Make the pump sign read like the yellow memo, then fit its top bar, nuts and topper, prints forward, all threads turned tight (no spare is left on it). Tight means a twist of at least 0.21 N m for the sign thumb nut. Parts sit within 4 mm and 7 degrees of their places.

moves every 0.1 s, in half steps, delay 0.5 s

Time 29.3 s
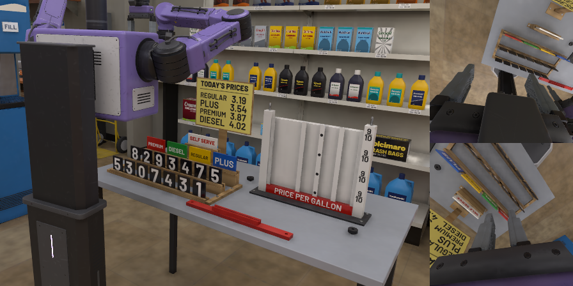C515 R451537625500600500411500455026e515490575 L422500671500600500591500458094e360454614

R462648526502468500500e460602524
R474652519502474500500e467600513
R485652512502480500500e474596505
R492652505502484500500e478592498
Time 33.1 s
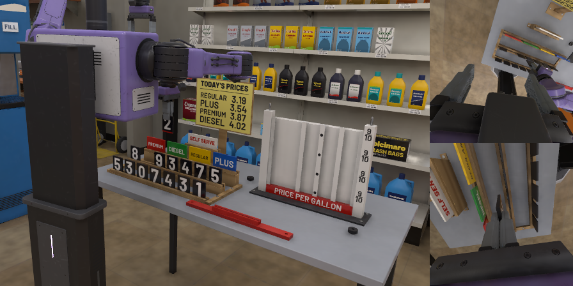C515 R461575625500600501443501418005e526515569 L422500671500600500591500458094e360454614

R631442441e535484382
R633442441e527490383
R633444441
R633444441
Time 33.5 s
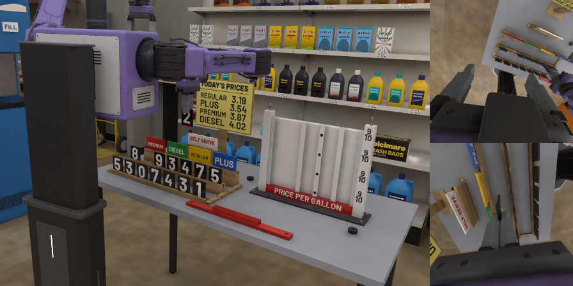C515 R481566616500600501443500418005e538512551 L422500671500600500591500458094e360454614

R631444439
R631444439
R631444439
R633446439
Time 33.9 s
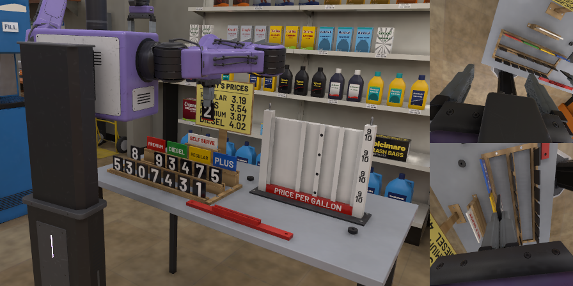C515 R501557607500600501443500418005e543509532 L422500671500600500591500458094e360454614

R633448439
R632450437
R634452437
R634456435
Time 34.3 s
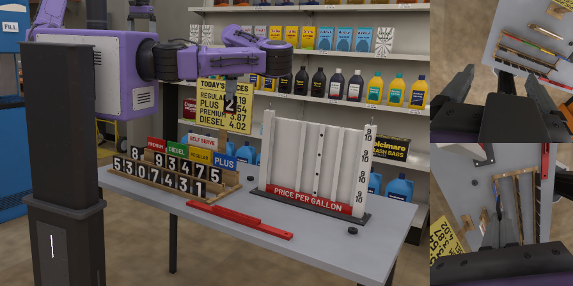C515 R524547597500600501443500418005e543508517 L422500671500600500591500458094e360454614

R634460433
R634464431
R636470428
R636474428
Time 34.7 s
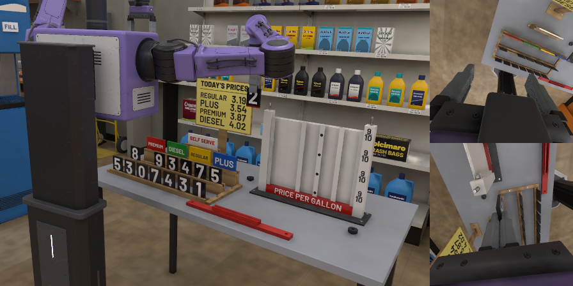C515 R542540589500600500443500418005e542508508 L422500671500600500591500458094e360454614

R635480426
R635484426
R635490424
R633498423e509498527
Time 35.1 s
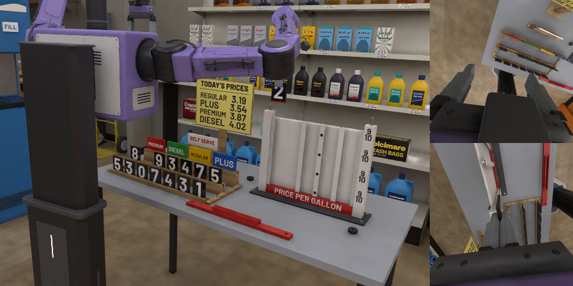C515 R563533579499600500443500418005e541509504 L422500671500600500591500458094e360454614

R633504423
R629516423
R616532432
R597550442498498498500
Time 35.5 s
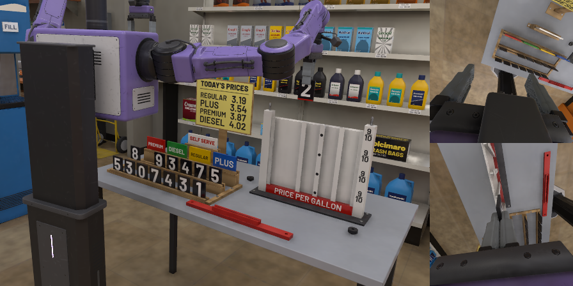C515 R587530567499600501443500418005e541508505 L422500671500600500591500458094e360454614

R565566462
R536574478
R515570490
R506560495
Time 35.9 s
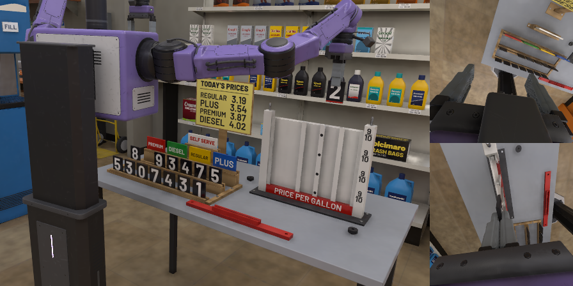C515 R605530557499600501443500418005e543507512 L422500671500600500591500458094e360453614

R502540496
hold
hold
R498502500
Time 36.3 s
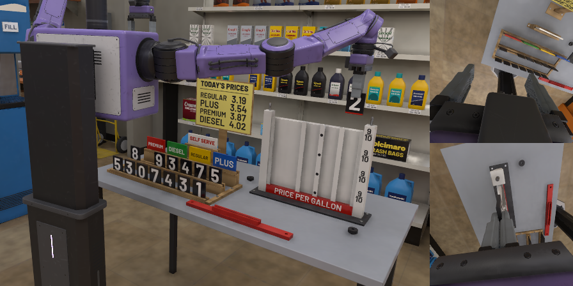C515 R615540551499600500443499418005e543508515 L422500671500600500591500458094e360453614

hold
hold
R498500498
R496502496
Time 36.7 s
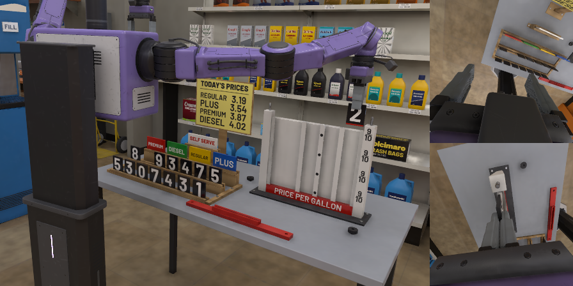C515 R616547550500600500443500418005e543510513 L422500671500600500591500458094e360453614

R496514496
R496528496
R498546498
R500558500
R500564500
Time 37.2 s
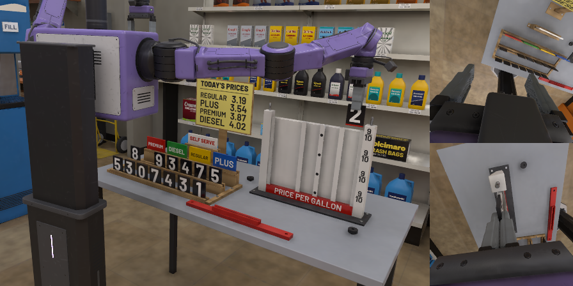C515 R615547550500600500443500418005e543510512 L422500671500600500591500458094e360453614

R500560500
R500542500
hold
hold
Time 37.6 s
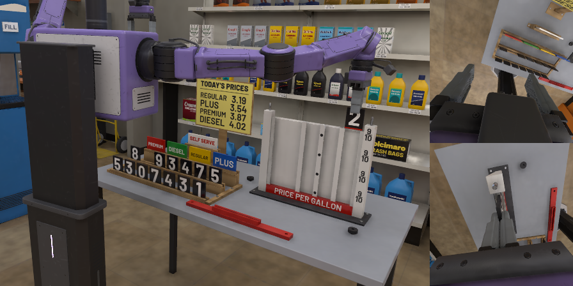C515 R615551550500600500443500418005e543511510 L422500671500600500591500458094e360453614

hold
hold
R500500500500500500521
hold
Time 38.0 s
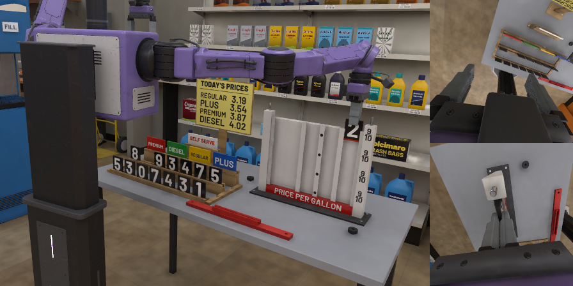C515 R615560550500600500443499418005e542513509 L422500671500600500591500458094e360453614

hold
hold
R498488500
R498468500
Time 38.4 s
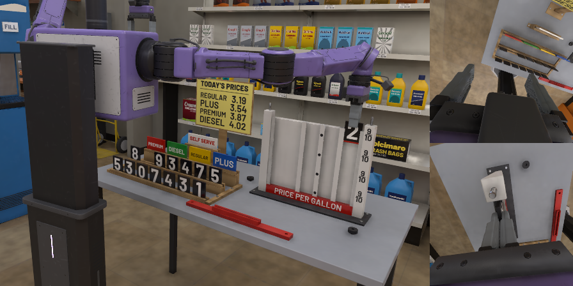C515 R615561550500600500443500418022e542513509 L422500671500600500591500458094e360453614

R492438503
R478412506
R451400517
R420406526
